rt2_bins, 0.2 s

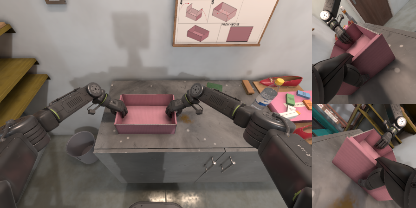R 556 -81 832, 2 3 -100, -4 100 3, 9, tips 14 32 104, 18 53 104, 4 54 104, -10 54 102, -23 53 91. L 548 203 832, 2 1 -100, -3 100 1, 3, tips 14 -35 102, 18 -50 105, 3 -51 104, -10 -51 102, -23 -51 92. Base. Head 2 51. Camera 124 1 1467, 63 2 -78, 3 -100 0

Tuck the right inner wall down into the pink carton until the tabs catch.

0 128 128 127 123 128 128 255 128 128 128 128 128 128 128 128 128 128 127 128 128 128 128 128 128 128 128 128 128 255 128 128 129 128 128 128 128 128 128 128 128 128 128 128 128 128 128 128 128 128
